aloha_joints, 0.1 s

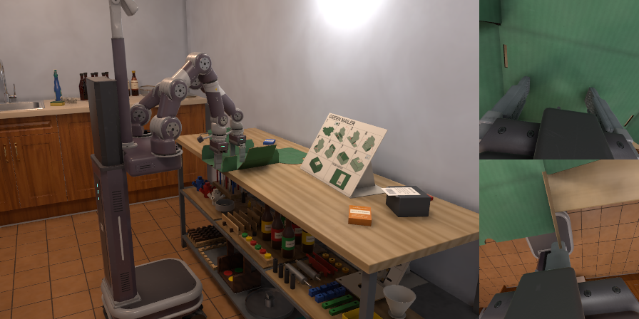R joints -12 17 23 125 2 19 11, 318 -132 35, -6 0 -100, -1 -100 1, 0. L joints -21 49 9 81 0 41 21, 506 21 15, 1 0 -100, 0 -100 0, 93. Torso joints 635. Base. Camera -478 -1796 602, 46 84 -28, 88 -48 -1
[-0.360, 0.853, 0.162, 1.406, -0.002, 0.718, 0.364, 0.99, -0.208, 0.303, 0.397, 2.176, 0.029, 0.332, 0.188, 0.00, 0.635, 0.000, 0.000, 0.000]

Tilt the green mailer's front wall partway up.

[-0.360, 0.878, 0.172, 1.398, -0.004, 0.693, 0.366, 1.00, -0.201, 0.290, 0.376, 2.167, 0.033, 0.374, 0.178, 0.00, 0.634, 0.000, 0.000, 0.000]
